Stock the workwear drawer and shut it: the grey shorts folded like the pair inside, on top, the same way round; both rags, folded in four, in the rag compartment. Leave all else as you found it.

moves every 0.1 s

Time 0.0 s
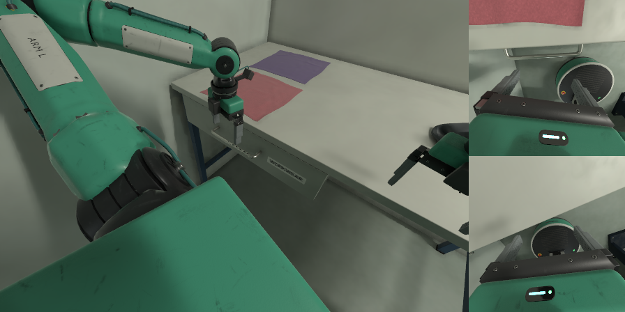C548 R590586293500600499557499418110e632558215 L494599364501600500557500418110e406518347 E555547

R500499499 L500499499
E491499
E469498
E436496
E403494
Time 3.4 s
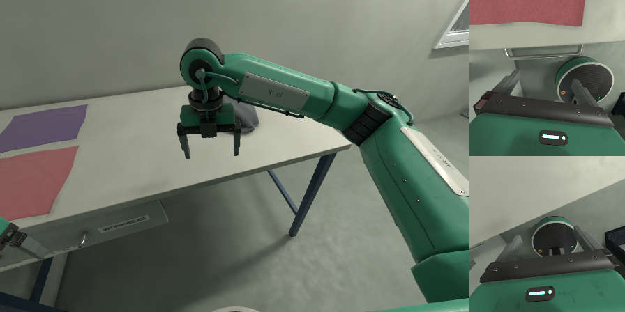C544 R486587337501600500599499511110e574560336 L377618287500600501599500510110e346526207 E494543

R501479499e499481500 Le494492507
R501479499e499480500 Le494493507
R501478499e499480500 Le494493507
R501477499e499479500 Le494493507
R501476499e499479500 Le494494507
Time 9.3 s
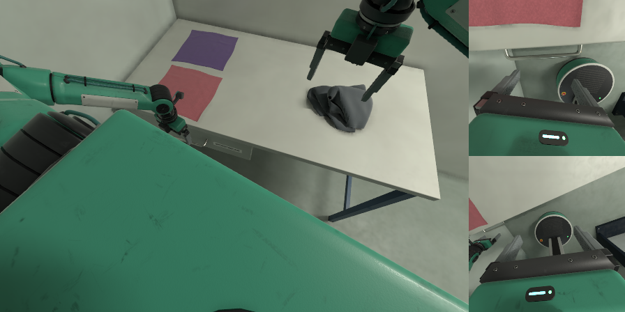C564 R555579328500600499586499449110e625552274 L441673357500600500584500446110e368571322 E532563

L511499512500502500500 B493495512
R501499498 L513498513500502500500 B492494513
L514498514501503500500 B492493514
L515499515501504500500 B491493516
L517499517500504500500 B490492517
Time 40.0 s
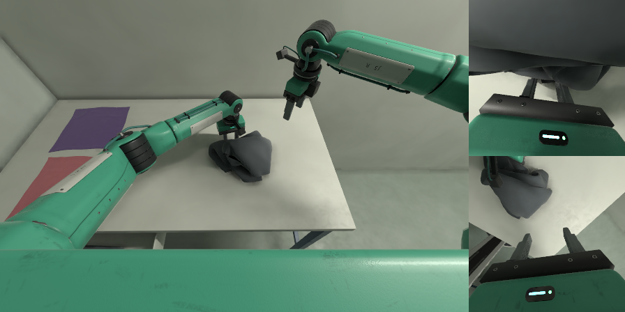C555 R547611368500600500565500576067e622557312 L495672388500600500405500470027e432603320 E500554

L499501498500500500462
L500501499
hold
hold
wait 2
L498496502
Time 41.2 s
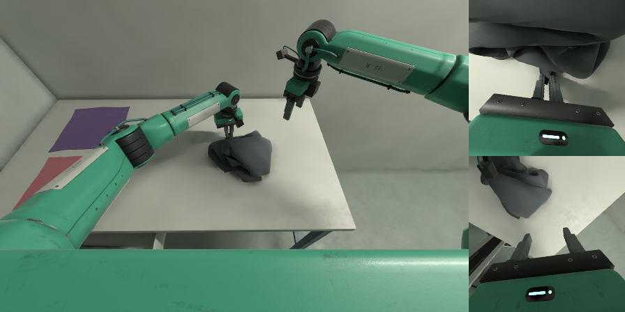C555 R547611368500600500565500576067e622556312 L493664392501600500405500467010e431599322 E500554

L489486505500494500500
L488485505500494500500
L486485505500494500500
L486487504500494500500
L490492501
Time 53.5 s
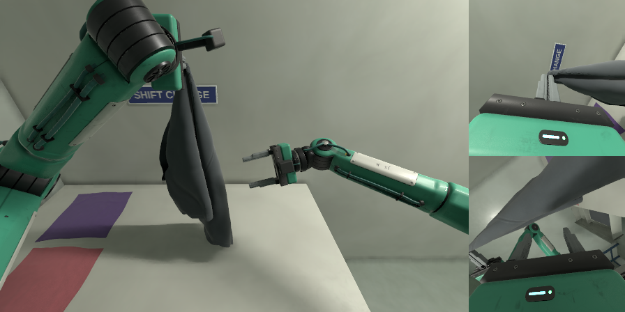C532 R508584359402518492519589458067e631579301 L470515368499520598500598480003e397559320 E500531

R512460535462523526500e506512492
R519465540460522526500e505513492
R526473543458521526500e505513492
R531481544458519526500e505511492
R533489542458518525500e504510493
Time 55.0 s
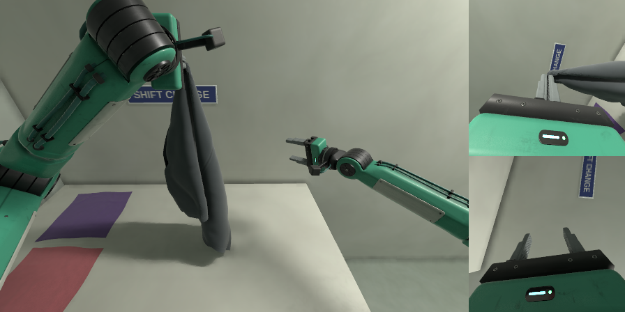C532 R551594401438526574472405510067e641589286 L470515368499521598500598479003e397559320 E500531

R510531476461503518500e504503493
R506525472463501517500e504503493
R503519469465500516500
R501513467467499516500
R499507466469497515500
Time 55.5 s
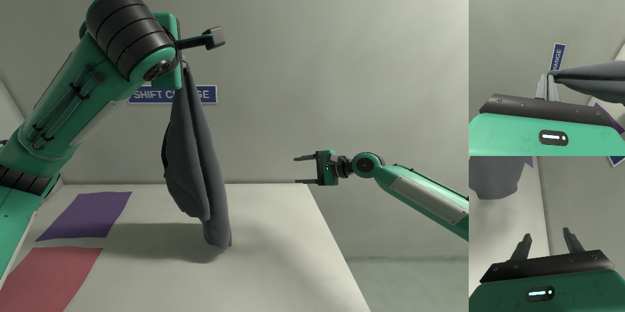C532 R554607386428548549501429570067e644590281 L470514369499521598500598479003e397559320 E500531

R497502466472496514500
R497498467474496513500
R498494468476495512500
R499491471479495511500
R499490474482495510500
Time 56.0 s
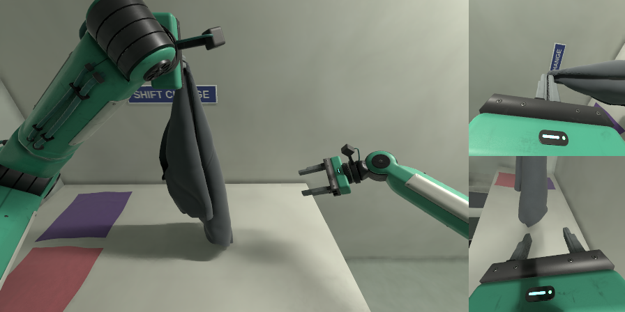C532 R554606370413546520507471595067e646591277 L470514369499521598500598479003e397559320 E500531

R499490476484495508500
R499489479487495507500
R500489483489496507500
R500491486491496505500
R500493488493497504500
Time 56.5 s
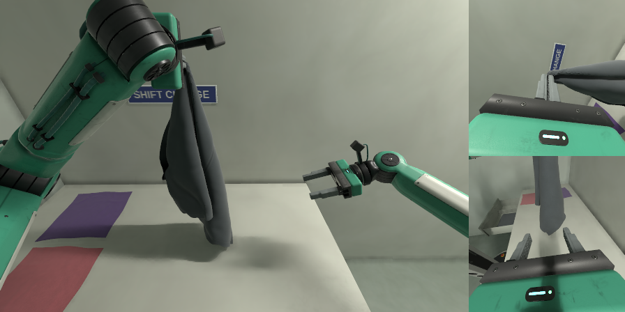C532 R554601360407537503501496600067e647592275 L470514369499521598500598479003e396559320 E500531

R500494492496498503500
R500496495498499502500
hold
hold
hold
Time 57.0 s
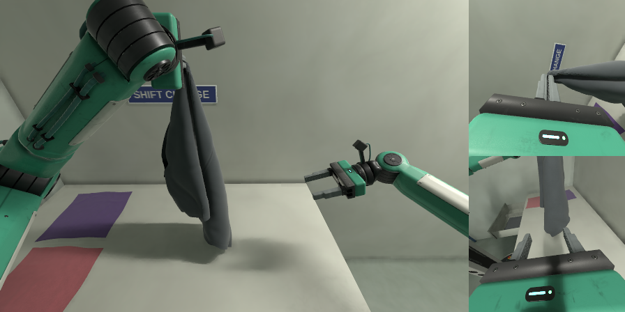C532 R555599358406534500500500600067e647592274 L470514369499521598500598479003e396559320 E500531

hold
hold
R498498497
hold
R498498498
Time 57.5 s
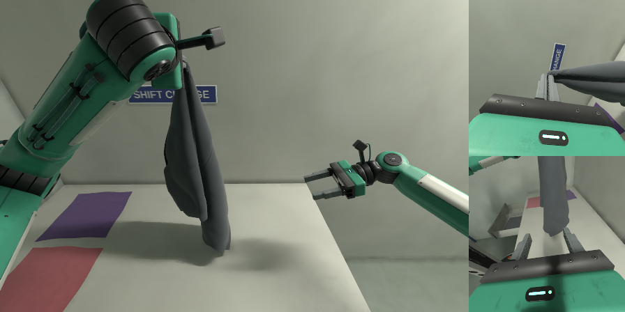C532 R554599357406534500500500600067e648592274 L470514369499521598500598479003e396559320 E500531

hold
hold
hold
L498498498501499492500
L498498498501497485500
L499499498501496483500
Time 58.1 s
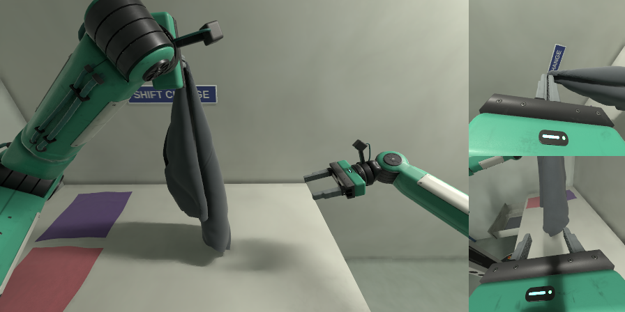C532 R554599357406534500500500600067e648592274 L470514369500520598511597480003e398561321 E500531

L500499498500496483500
L499499498500496482500
L499498498501496482500
L498498498501496482500
L498499498501497482500
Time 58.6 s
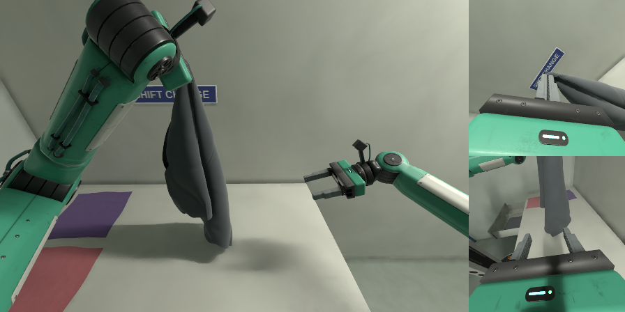C532 R554599357406534500500500600067e647592274 L470514368499520598543588482003e403567323 E500531

L499498498501497482500
L499499499500496483500
L499498499500496483500
L499499498501496482500e510509502
L498499498501496482500
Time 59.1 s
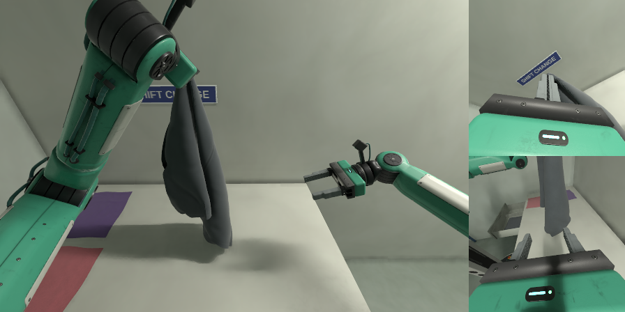C532 R554599357406534500500500600067e647592274 L470514369499520598571569486002e409572325 E500531

L498498498501497483500
L498498498501497483500
L499499498500496482500
L499498498500496482500
L499499498501496483500
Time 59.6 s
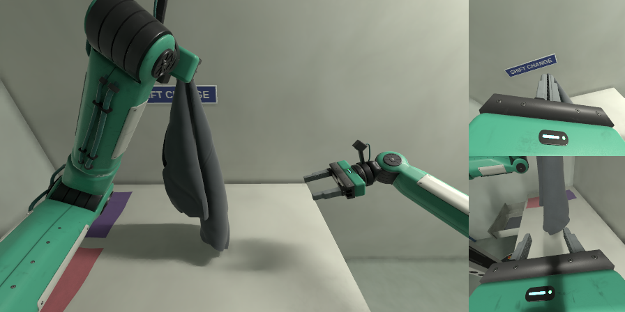C532 R554599357406534500500500600067e647592274 L470515368500521598590542491002e416577326 E500531

L498499498501496483500
L498498498501496482500
L498498499501496482500
L499499499501497483500
L499498498500497483500
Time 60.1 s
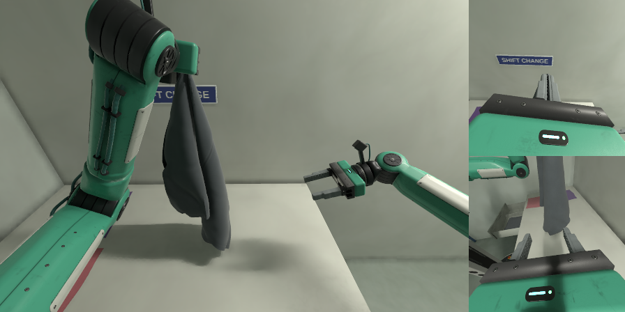C532 R554599357406534500500500600067e647592274 L469515369499520598599511498002e424583327 E500531

L499498498500496482500
L499498498501496482500
L499499498501496482500
L498499498501496482500
L498499498501496483500e512507499
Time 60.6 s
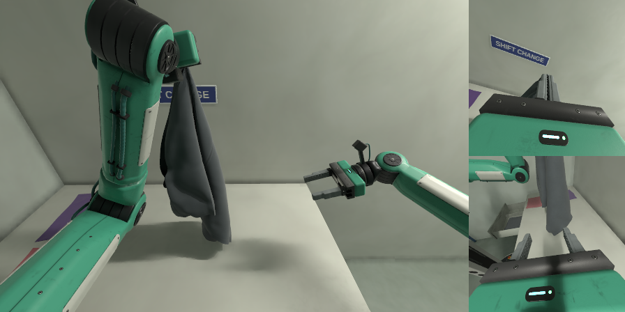C532 R554599357406534500500500600067e647592274 L470515368499520598597478505002e433587326 E500531

L499498498501497483500
L498498498500497483500
L499498498500496482500
L499499499501496482500
L499499499501496482500
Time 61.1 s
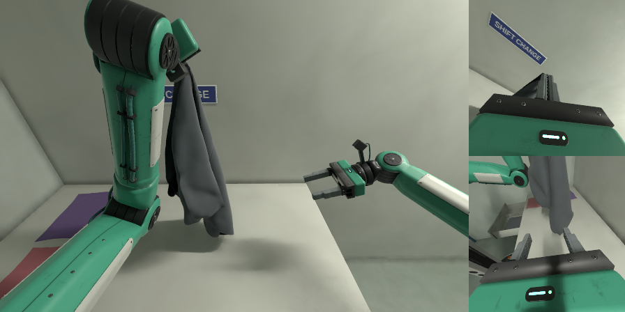C532 R554599357406534500500500600067e647592274 L470514369499520598585448511002e441590326 E500531

R499499499 L498498498501496483500
L498498498501496483500
L498499498501497482500
L499499498500497482500
L499498498500496482500e514504497
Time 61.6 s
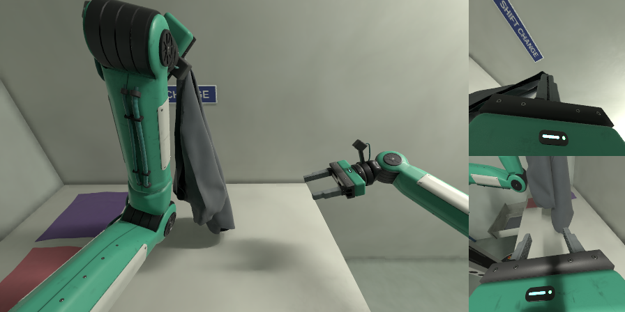C532 R554599357406534500500500600067e647592274 L470514369500520598562423516002e451593324 E500531

L499498498501496482500
L498498498501496483500
L498499498500496483500
L499499498500496482500
L499499498501496482500
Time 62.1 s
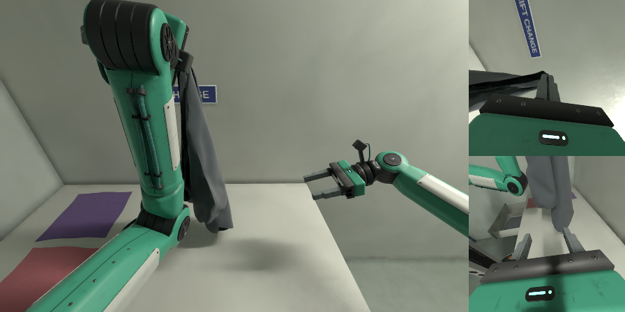C532 R554599357406534500500500600067e647592274 L470514368499521598533408520002e460594322 E500531

L499498498501497484500e507503497
L498498499501498490500
hold
L498499498
hold
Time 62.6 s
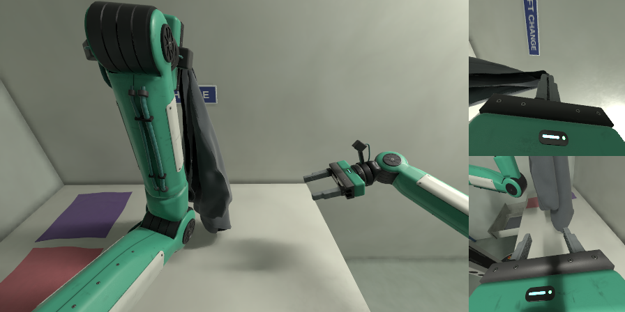C532 R554600357406534500500500600067e647592274 L470515369499520598518404520002e462595321 E500531

hold
hold
hold
L497498499500500499500
hold
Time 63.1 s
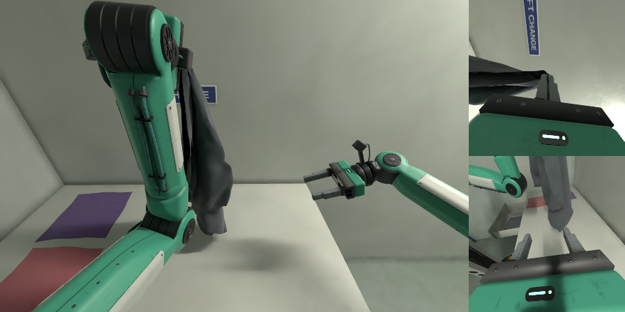C532 R554600357406534500500500600067e647592274 L469515369499521598517404520002e462595321 E500531

hold
hold
hold
hold
hold
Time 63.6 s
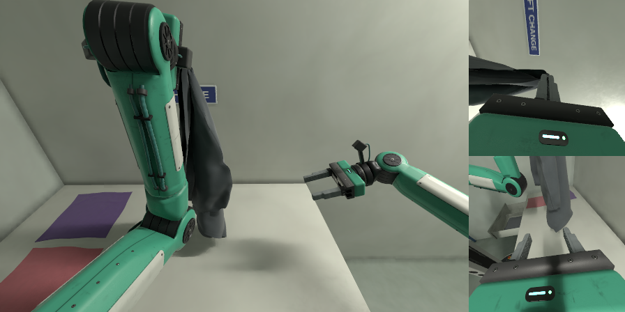C532 R554600357406534500500500600067e647592274 L469515369499521598517404521002e462595321 E500531

Le493501502
Le474498507
Le458494510
L498499498e450490510
Le448487508
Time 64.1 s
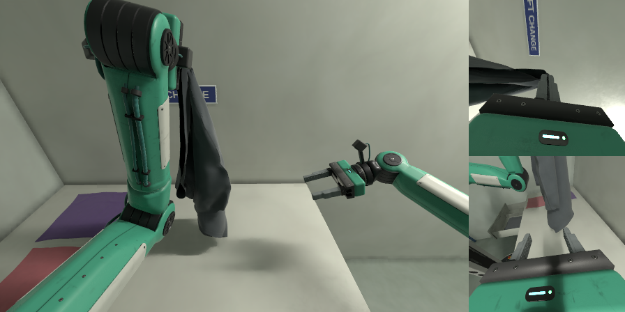C532 R554599357406534500500500600067e647592274 L469514369499520598517404520002e446592325 E500531

L499499498e447484506
Le449481503
Le451477500
Le453476498
Le453472495
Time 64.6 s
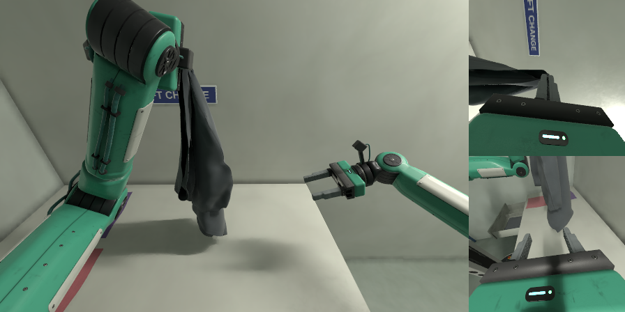C532 R554600357406534500500500600067e647592274 L469514368499520598517404520003e420580326 E500531

L499499499e456471493
Le457467490
Re499501502 L499499498500501500500e461467488
L498498498e464466486
L498499498e468465484
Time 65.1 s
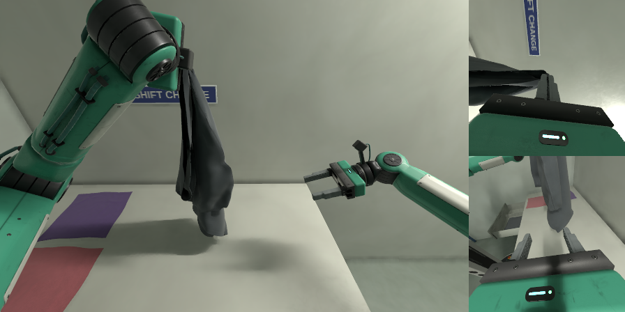C532 R554599357406534500500500600067e648592274 L470514369499520598518404520003e398561321 E500531

Le473467484
L498499498e484479489
hold
hold
hold
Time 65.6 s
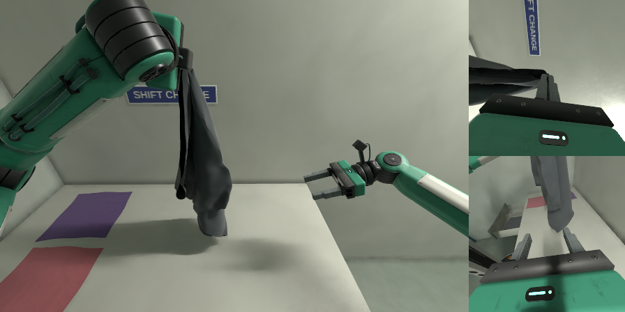C532 R554599357406534500500500600067e648592274 L469514369499520598517404520003e391551316 E500531

hold
hold
hold
hold
hold
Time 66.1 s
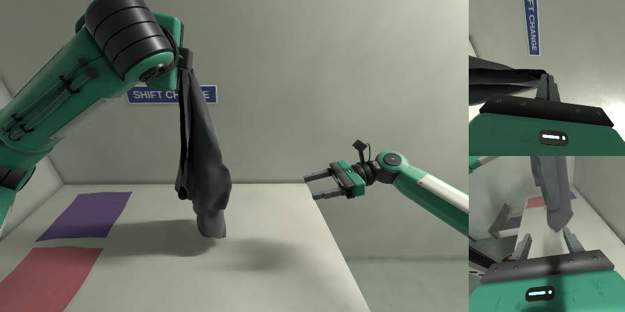C532 R554599357406534500500500600067e648592274 L469514369499520598517404520003e391552316 E500531

hold
hold
hold
hold
hold
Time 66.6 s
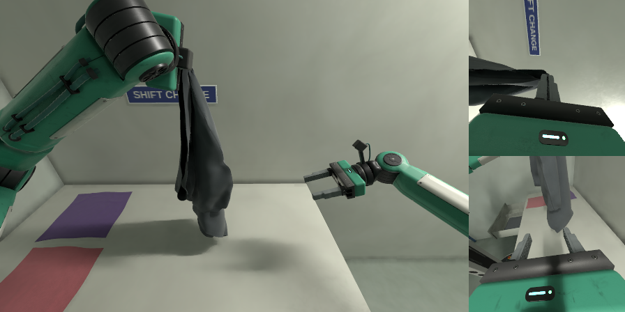C532 R554599357406534500500500600067e648592274 L469514369499520598517404520003e391552316 E500531

hold
hold
hold
hold
hold
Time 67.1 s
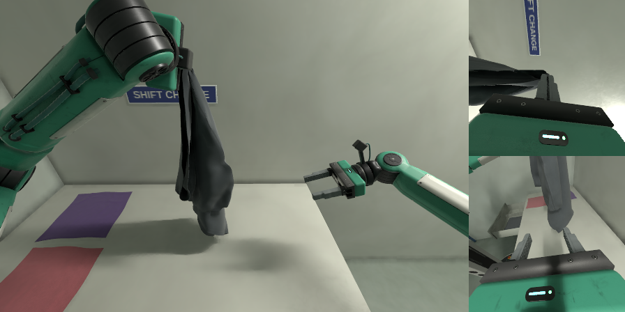C532 R554599357406534500500500600067e648592274 L469514369499520598517404520003e391552316 E500531

hold
hold
hold
hold
R480496492500505500500
R461494486500511499497
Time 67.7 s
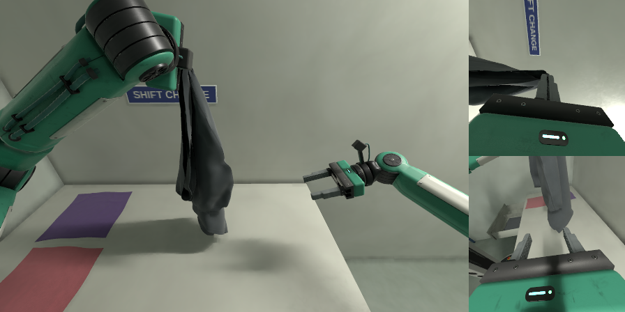C532 R551599356406534503503500600067e648592274 L469514369499520598518404520003e390552316 E500531

R453493483500513499500e502495499
R454493484500513500500e500494503
R456494486500513500500e498492508
R458495487500513500500e497488512
R461495487500513500500
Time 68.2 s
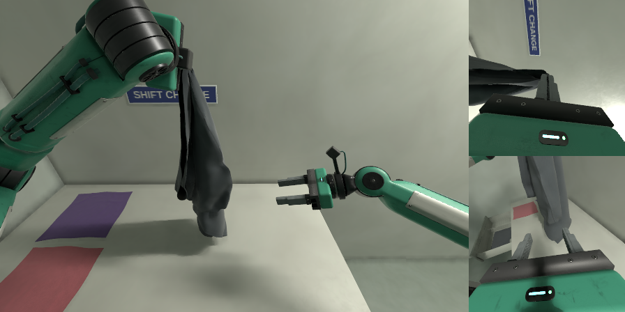C532 R528596349410535525527500596064e648587276 L469514369499520598517404520003e391552316 E500531

R462495487500512500496
R464495486500511500500
R466496487500510500500e483509523
R467497488500511500500e477531523
R467498489500513501500
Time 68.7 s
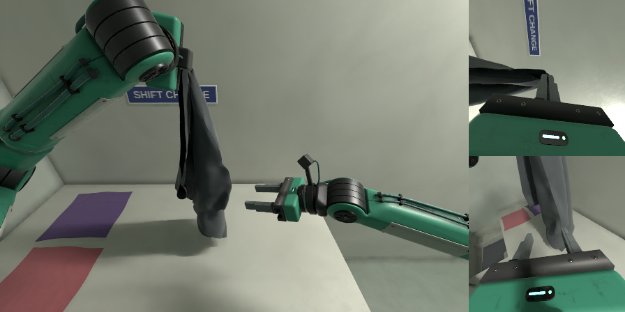C532 R509595343417536543546500589060e641589287 L469514369499520598517404520003e391552316 E500531

R467497489501514501500
R467496488501515501497
R468496488501515501496
R468497489501514501500
R469498491501514500500
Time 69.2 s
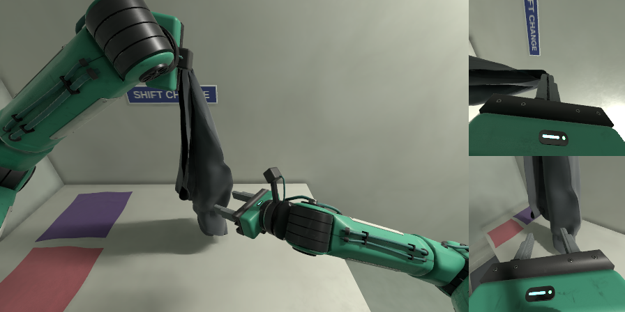C532 R492594337430534564567500574056e616609302 L469514369499520598517404520003e391552316 E500531

R470499493500514500500
R471499496500515500500e440514522
R471499499501515501500e441509519
R471499501501515501500e441508515
R472500502501515500500
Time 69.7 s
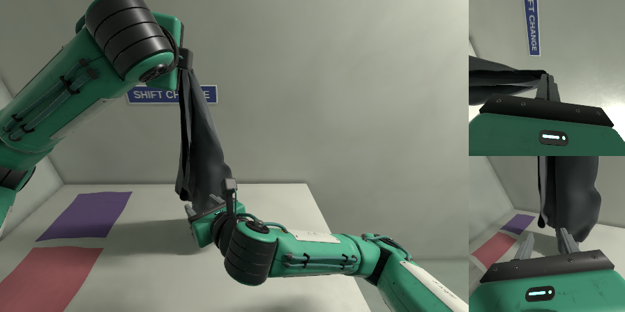C532 R476593336450532580585500553056e584616313 L469514369499520598517404520003e391552316 E500531

R478499501501512500500
R489499499501506500500
hold
hold
hold
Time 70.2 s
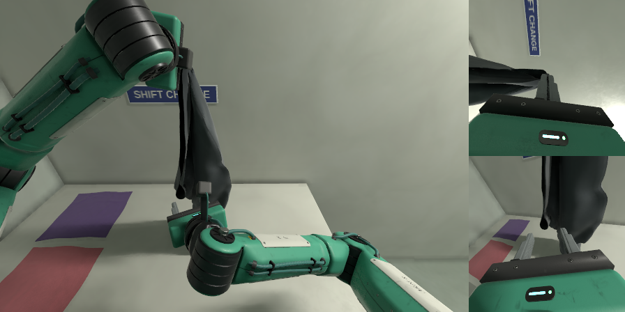C532 R470593337459531586590500543056e571617315 L470514368499520598517404520003e391551316 E500531

hold
hold
R502499499
hold
hold
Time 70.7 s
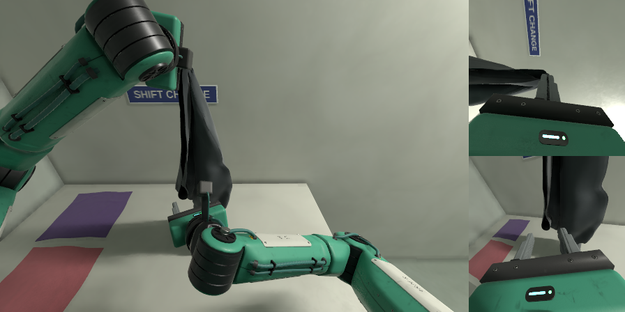C532 R470593337459531586590500543056e572617315 L469514369499520598517404520003e391552316 E500531

hold
hold
hold
hold
hold
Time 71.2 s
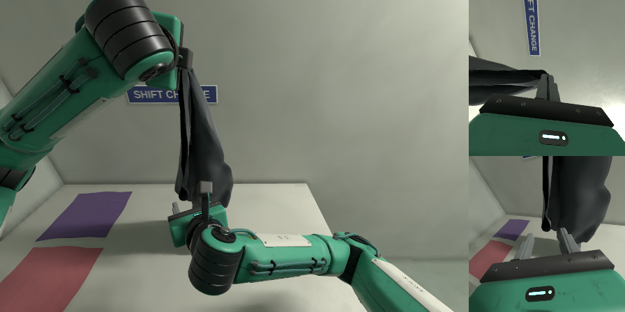C532 R470593337459531586590500543056e572617315 L469514369499520598517404520003e391552316 E500531

hold
hold
hold
hold
hold
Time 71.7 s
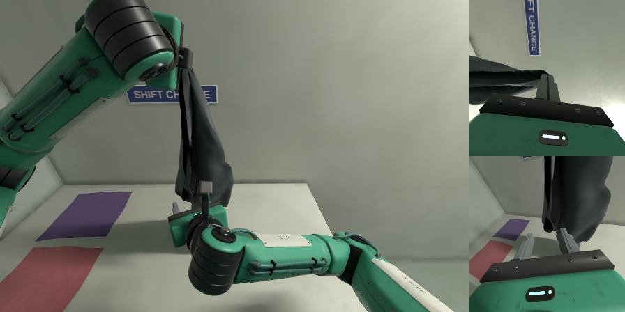C532 R470593337459531586590500543056e572617315 L469514369499520598517404520003e391551316 E500531

hold
hold
R497502506500500500497
R494505512
R492505515
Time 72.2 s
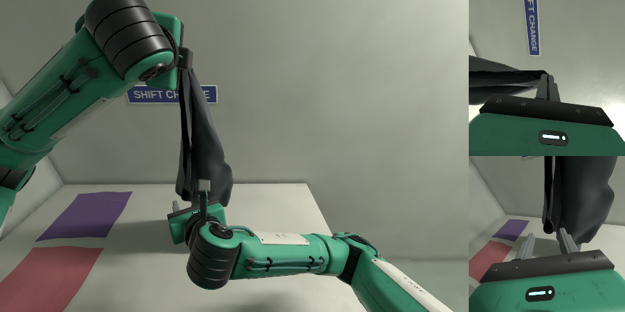C532 R469594340459531586590500543053e571617314 L469514369499520598517404520003e391552316 E500531

R492505515
R492505515e499498501
R492505514e499497501
R492504514500501501497e498498501
R492504515
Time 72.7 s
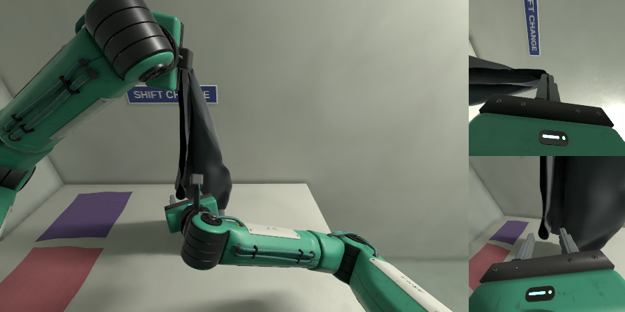C532 R464598349460531586591500542052e570617315 L469514368499520598517404520003e391552316 E500531

R492505515
R493505514
R497502508
hold
R501499499
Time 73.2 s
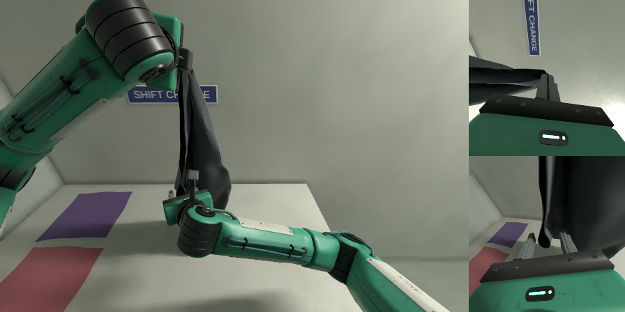C532 R461600355460531586591500542050e569617315 L469515368499520598517404520003e391552316 E500531

hold
hold
hold
hold
hold
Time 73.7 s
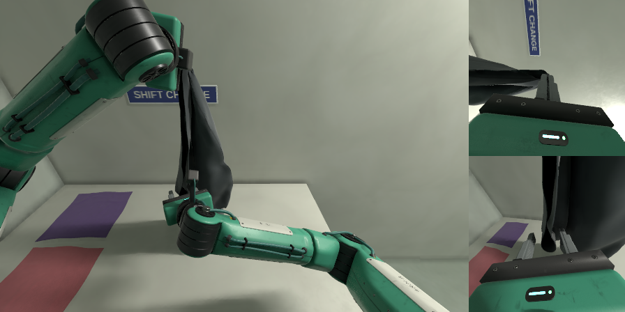C532 R461600355460531586591500542050e569617315 L469515368499520598517404520003e391552316 E500531

hold
hold
hold
R501499498501500500460
R501499498501500500460
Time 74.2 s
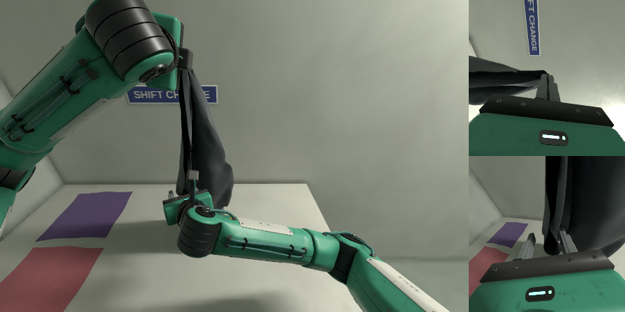C532 R461600355460531586591500542047e569617315 L469515368499520598517404520003e391552316 E500531

R501499499500500500460
R501498499500500500475
hold
hold
hold
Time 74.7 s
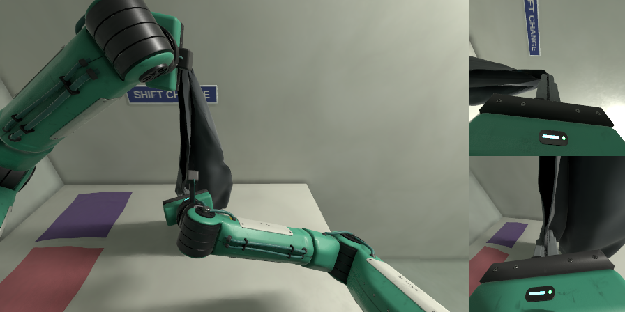C532 R461600355460531586591500542003e569617315 L469515368499520598517404520003e391552316 E500531

hold
hold
hold
hold
R502499499
